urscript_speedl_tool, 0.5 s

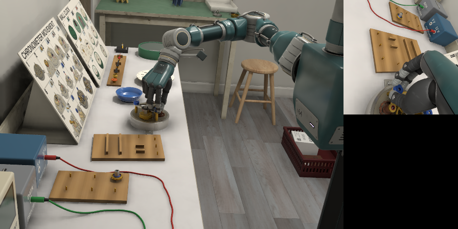R -1 550 1209, -3 100 -6, -48 -7 -88, 8, tips 20 35 124, 24 57 125, 6 60 126, -10 43 56, -22 41 51. Camera 623, 3 43 90, 100 -8 0

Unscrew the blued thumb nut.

speedl(in_tool([-0.001, 0.001, 0.001, 0.01, 0.14, -1.93]), a=5)
rq_move(255)
set_thumb([-0.006, -0.001, 0.000])
set_index([0.000, 0.005, 0.002])
set_middle([0.000, 0.000, 0.000])
set_ring([0.000, 0.000, 0.000])
set_little([-0.001, 0.004, -0.002])
